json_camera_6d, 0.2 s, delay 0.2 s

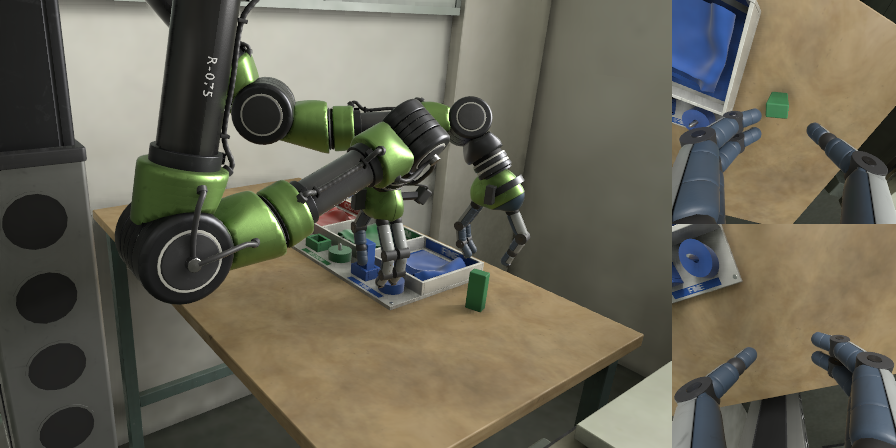R 61 67 895, -5 93 36, 45 34 -83, 60, tips 0 -39 145, 12 38 147, -12 38 146. L 271 51 1011, -4 93 36, 82 24 -52, 50, tips 0 34 146, 12 -33 146, -12 -33 147. Base. Camera 513, 4 -93 -35
{"right": {"position": [0.061, 0.067, 0.895], "rotation": [0.894, -0.122, 0.432, 0.446, 0.341, -0.828], "gripper": 0.060, "thumb": [0.000, -0.039, 0.145], "index": [0.012, 0.038, 0.147], "middle": [-0.012, 0.038, 0.146]}, "left": {"position": [0.271, 0.051, 1.011], "rotation": [0.572, -0.270, 0.774, 0.819, 0.239, -0.522], "gripper": 0.050, "thumb": [0.000, 0.034, 0.146], "index": [0.012, -0.033, 0.146], "middle": [-0.012, -0.033, 0.147]}, "base": [0.000, 0.000, 0.000]}

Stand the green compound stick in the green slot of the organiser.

{"right": {"position": [0.057, 0.063, 0.900], "rotation": [0.894, -0.125, 0.431, 0.447, 0.334, -0.830], "gripper": 0.060, "thumb": [0.000, -0.039, 0.145], "index": [0.012, 0.038, 0.147], "middle": [-0.012, 0.039, 0.147]}, "left": {"position": [0.267, 0.047, 1.015], "rotation": [0.572, -0.268, 0.775, 0.819, 0.232, -0.524], "gripper": 0.050, "thumb": [0.000, 0.035, 0.146], "index": [0.012, -0.032, 0.146], "middle": [-0.012, -0.033, 0.147]}, "base": [0.000, 0.001, 0.000]}
